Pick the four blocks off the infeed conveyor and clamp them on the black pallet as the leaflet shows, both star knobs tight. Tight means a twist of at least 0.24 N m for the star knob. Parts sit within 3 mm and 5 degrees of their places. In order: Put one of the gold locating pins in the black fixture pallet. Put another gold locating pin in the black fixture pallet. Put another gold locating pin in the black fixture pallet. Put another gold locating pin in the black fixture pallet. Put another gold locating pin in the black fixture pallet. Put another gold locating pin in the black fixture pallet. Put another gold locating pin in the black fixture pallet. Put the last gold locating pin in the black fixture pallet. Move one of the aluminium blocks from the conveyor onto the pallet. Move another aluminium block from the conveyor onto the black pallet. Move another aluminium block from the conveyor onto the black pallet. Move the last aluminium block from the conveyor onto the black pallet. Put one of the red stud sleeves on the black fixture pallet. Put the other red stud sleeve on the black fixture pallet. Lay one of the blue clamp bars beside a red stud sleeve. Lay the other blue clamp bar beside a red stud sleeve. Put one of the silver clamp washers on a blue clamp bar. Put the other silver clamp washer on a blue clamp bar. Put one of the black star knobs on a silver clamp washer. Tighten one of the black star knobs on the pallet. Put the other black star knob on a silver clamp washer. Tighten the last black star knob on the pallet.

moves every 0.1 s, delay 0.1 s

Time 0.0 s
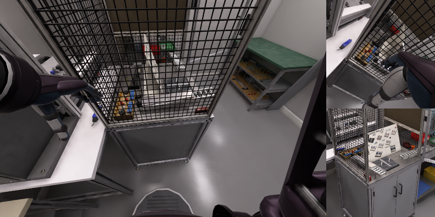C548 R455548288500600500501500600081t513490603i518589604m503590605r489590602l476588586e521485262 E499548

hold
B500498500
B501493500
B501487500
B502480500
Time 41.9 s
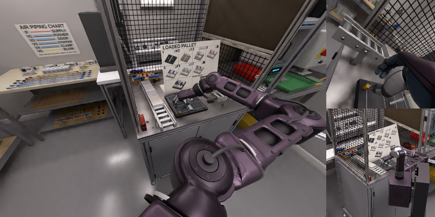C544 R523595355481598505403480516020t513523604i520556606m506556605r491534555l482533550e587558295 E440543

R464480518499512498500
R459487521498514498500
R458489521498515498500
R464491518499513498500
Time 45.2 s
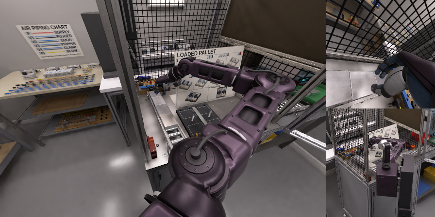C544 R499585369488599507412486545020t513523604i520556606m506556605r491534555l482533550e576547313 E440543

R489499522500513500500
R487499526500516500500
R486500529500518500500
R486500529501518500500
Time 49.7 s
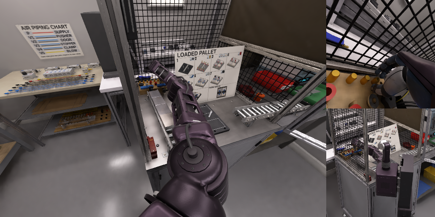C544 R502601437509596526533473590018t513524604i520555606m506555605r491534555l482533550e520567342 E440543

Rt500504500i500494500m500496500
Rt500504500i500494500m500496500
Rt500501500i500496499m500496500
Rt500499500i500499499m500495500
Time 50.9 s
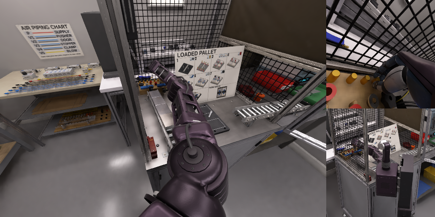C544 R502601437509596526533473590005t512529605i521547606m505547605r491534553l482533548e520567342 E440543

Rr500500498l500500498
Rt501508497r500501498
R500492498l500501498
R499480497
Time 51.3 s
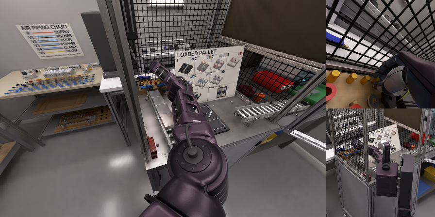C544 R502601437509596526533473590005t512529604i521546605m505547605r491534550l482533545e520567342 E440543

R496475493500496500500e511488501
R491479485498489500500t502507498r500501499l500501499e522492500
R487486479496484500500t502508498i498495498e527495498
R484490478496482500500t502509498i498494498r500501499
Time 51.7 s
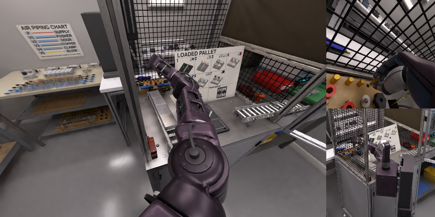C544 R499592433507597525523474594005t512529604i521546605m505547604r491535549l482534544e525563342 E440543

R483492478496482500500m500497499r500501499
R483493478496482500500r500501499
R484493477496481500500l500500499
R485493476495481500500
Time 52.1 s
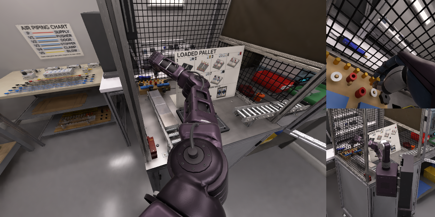C544 R492589424501598521497479598005t512530605i520547606m506547605r492536548l482535544e534561341 E440543

R487493474496481500500
R490494471497481500500
R496495467497481501500
R502495462497481501500
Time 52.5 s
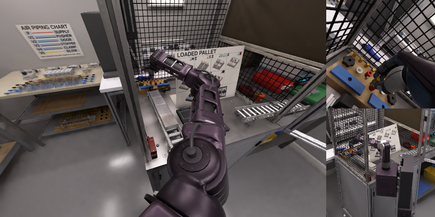C544 R487587413497599515470484594005t512530605i520547606m506547605r492536548l481535543e542559338 E440543

R508496458498481500500
R512498455499481500500
R515498454499481500500
R517498455499480500500e535483474
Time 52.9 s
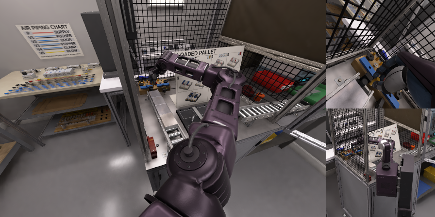C544 R490586395493599513445486582005t512530605i520547606m506547605r492536548l481535543e557552331 E440543

R518499457499480500500
R517500460499481501500
R517500461499482501500
R517499462499482500500
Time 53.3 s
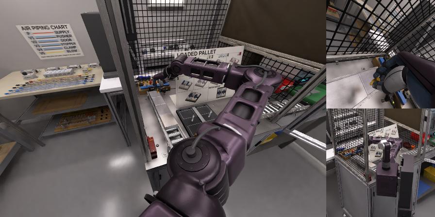C544 R497586377489599510424485563005t512530605i520546606m506547605r492536548l481535543e571545319 E440543

R514499467499484500500
R510499476499488500500
R506500485499492500500
R502500493
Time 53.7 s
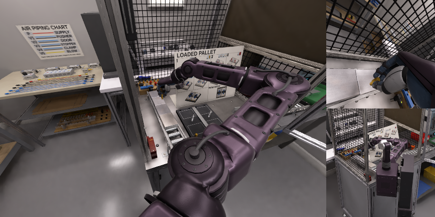C544 R503585364488599507412486546005t512530605i520546606m506547605r492536548l481535543e579544309 E440543

hold
hold
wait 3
R498500500
hold
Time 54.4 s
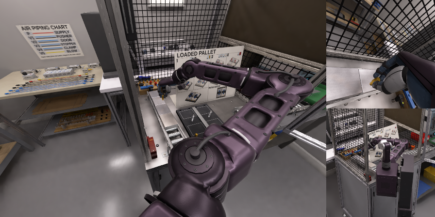C544 R503586363487599506412486545005t512530605i520546606m506547605r492536548l481535543e580545308 E440543

hold
hold
B497501498
B487506491
R500499499 B475512482
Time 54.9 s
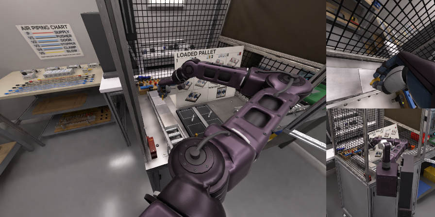C544 R503586363487599506412486545005t512530605i520546606m506547605r492536548l481535543e580545308 E440543

R502497495501499500500 B463517474
R503497495 B454522468
B449524465
B447525463
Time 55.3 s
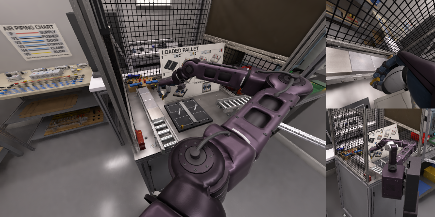C544 R503586363488599506411486544005t512530605i520546606m506547605r492536548l481535543e583545304 E440543

B450524464
B457521469
B466516476
B476511483
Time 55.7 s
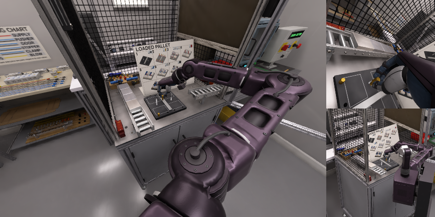C543 R503585364487599507411486544005t512530605i520546606m506547605r492536548l481535543e578545309 E440543

B490505493
hold
hold
hold
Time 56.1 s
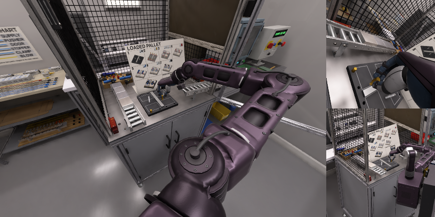C543 R502586364487599506411486544005t512530605i520546606m506547605r492536548l481535543e579545310 E440543

hold
hold
hold
hold
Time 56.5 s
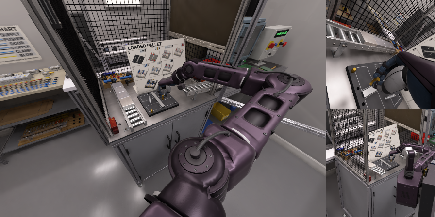C544 R503586363488599506411486544005t512530605i520546606m506547605r492536548l481535543e579545308 E440543

hold
hold
R498500499500495501500
R497502500500490501500
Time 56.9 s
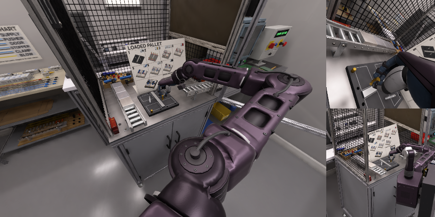C544 R503586363488599506411486544005t512530605i520546606m506547605r492536548l481535543e579545308 E440543

R496503501500486502500
R496504501500484502500
R496504501501483503500
R496504501501482503500
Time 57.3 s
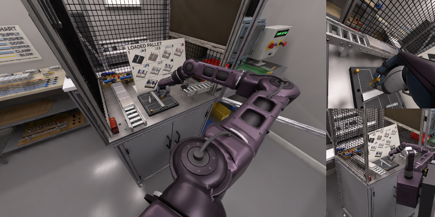C544 R502587364484599504405483526005t512530605i520546606m506547605r492536548l481535543e578550311 E440543

R496508500500482502500
R496513500500484502500
R497520500500490502500
R498525500500495501500
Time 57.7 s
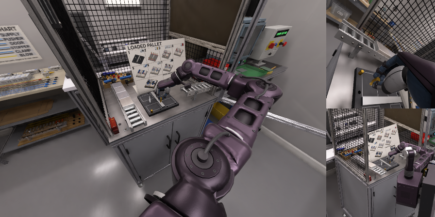C544 R500592364479598499402479499005t512530605i520546606m506547605r492536548l481535543e574555317 E440543

R499525500
R499521499
R499512499
hold
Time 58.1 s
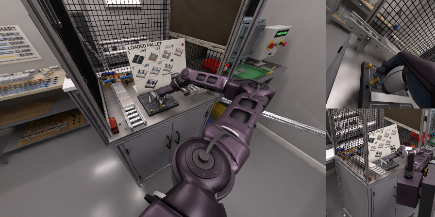C544 R500601364478598498403478496005t512530605i520546606m506547605r492536548l481535543e573556317 E440543

hold
hold
R500500499500500498500
R500500500500500497500
R499500500
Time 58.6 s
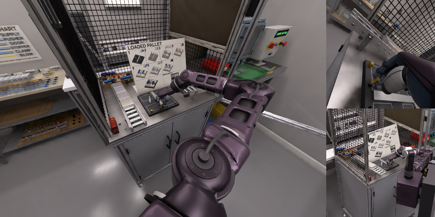C544 R500602364480598498402480496005t512530605i520546606m506547605r492536548l481535543e573556318 E440543

R499501499500500499500
hold
hold
R499499500
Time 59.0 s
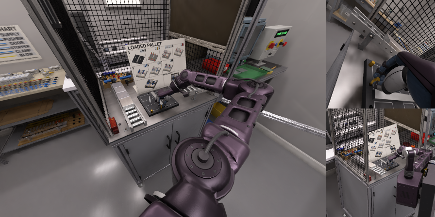C544 R500603364481598498402481496005t512530605i520546606m506547605r492536548l481535543e573556318 E440543

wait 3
R499500499
R499501499
R499502499t502510497m499498500r500500499
R499502500
R499502500
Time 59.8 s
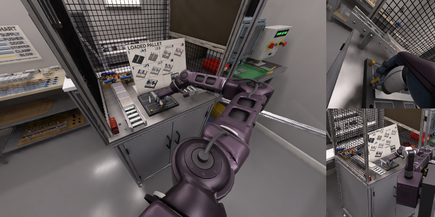C544 R500603364481598498402481496005t512530605i520547606m505547605r492536547l481535543e573556318 E440543

R499502499
R499503499
R499504499
R499503499
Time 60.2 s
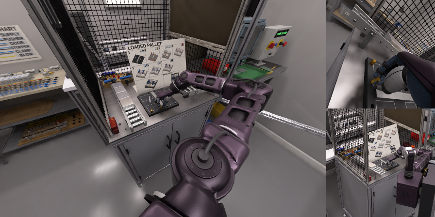C544 R500605365481598498402481496004t512530605i520547606m505547605r492536547l481535543e573556318 E440543

R499503499
R499503499
hold
hold
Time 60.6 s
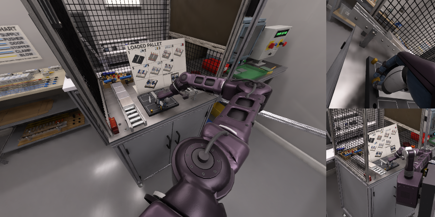C544 R500606364481598498402481496004t512530605i520547606m505547605r492536547l481535543e572556319 E440543

hold
Rt501505499i499496499m500499499
Rt500501500i500499500m500499500
Rt500498500i500502500m500502500
Rt500496500i500504500m500505500
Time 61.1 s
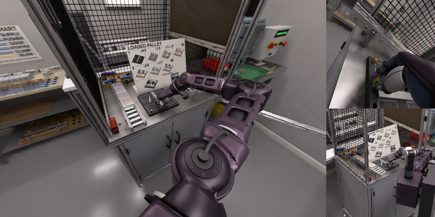C544 R500606364481598498402481496006t512529605i521547606m505547605r492536547l481535543e572556319 E440543

Rt500492500i501510500m500509500r500500501l500500501
Rt501494499i499508499m500507500r500500503l501499504
Rt501497499i499505499r500499503l501499503
Ri499501500r500498506l501498503
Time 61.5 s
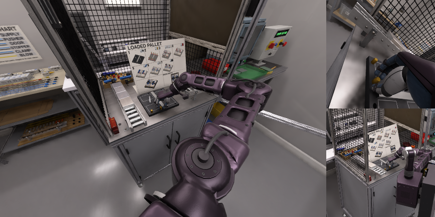C544 R500606364481598498402481496021t512522604i520556605m505556605r492536549l482534545e572556319 E440543

Rt500501500l500499504
Ri500499500r500500503
Rm501500500r500500502
R499499499
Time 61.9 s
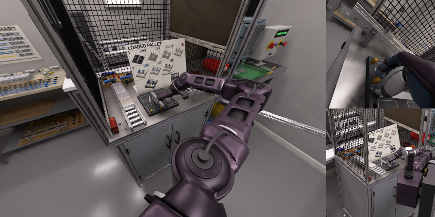C544 R500606364481598498402481496020t513523604i520556605m505556605r492535554l482533549e572556319 E440543

R499492499l501500501
R499481499r500499501
R499472499500503500500
R498467500500507499500
